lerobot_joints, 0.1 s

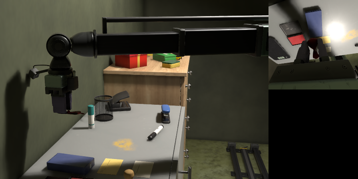R joints -22 223 223 0 -90 26, 834 322 996, 0 0 -100, -6 -100 0, 24. Torso joints 709. Base. Camera 445 1189 1286, 19 -95 -25, -98 -19 0
{"j1.pos": -22.3, "j2.pos": 223.4, "j3.pos": 223.4, "j4.pos": 0.2, "j5.pos": -89.7, "j6.pos": 25.6, "grip.pos": 26, "t1.pos": 709.5, "forward.pos": 0.0, "left.pos": 0.0, "turn_left.pos": 0.0}

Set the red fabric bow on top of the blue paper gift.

{"j1.pos": -22.3, "j2.pos": 223.4, "j3.pos": 223.4, "j4.pos": 0.2, "j5.pos": -89.7, "j6.pos": 25.6, "grip.pos": 24, "t1.pos": 681.5, "forward.pos": 0.0, "left.pos": 0.0, "turn_left.pos": 0.0}
